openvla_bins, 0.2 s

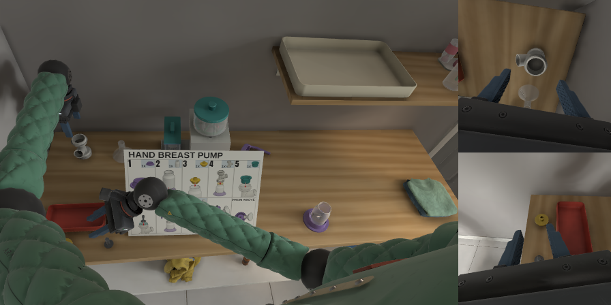R -382 208 901, -84 48 26, -33 -83 46, 40. L -536 -96 1100, -12 63 77, -2 -77 64, 79. Base. Camera 1014, 12 -63 -77

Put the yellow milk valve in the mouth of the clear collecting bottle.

98 141 144 119 136 122 93 128 128 128 128 128 128 183 128 128 128
